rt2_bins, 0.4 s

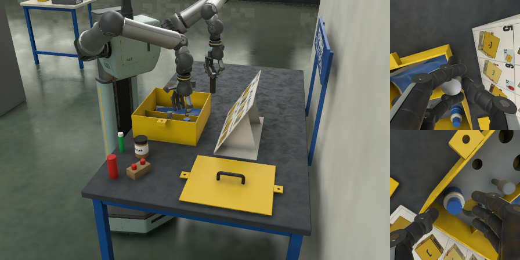R 526 -24 164, -4 0 -100, -99 14 4, 48, tips 0 -33 145, 23 32 147, 0 32 147, -23 32 146. L 428 255 237, 1 -1 -100, 96 27 1, 24, tips 0 17 144, 23 6 142, 0 -25 147, -23 8 142. Base. Camera 1702 -969 912, -66 57 -49, 65 76 1

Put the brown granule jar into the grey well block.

0 123 73 132 127 123 124 98 128 120 128 128 136 128 128 136 128 128 136 128 128 128 128 128 128 128 237 128 128 128 128 128 128 128 128 128 128 128 128 128 128 128
